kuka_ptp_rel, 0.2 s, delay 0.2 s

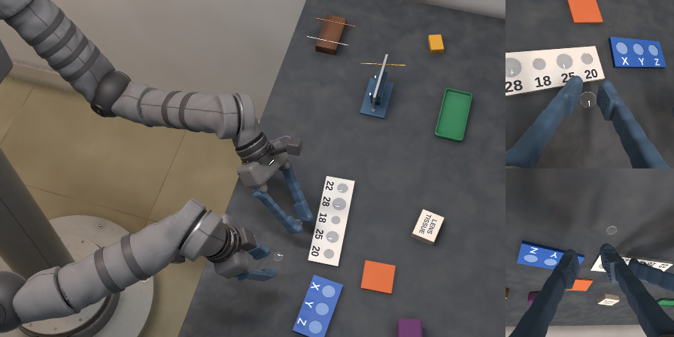R joints 60 8 -52 69 78 -95 35, 693 18 891, 31 30 -90, -63 77 4, 27. L joints 28 0 -4 89 42 -87 -156, 715 139 860, 66 -30 -69, -20 -95 22, 19. Camera 965 -454 2169, -25 44 -86, 91 42 -5

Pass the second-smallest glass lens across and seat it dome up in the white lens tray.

R: PTP_REL {A1 0.11, A2 -0.20, A3 -0.03, A4 -0.35, A5 -0.04, A6 -0.17, A7 0.33}
L: PTP_REL {A1 0.17, A2 0.32, A3 -0.94, A4 -0.14, A5 -0.84, A6 0.14, A7 0.36}
L: GRIP(16.2)
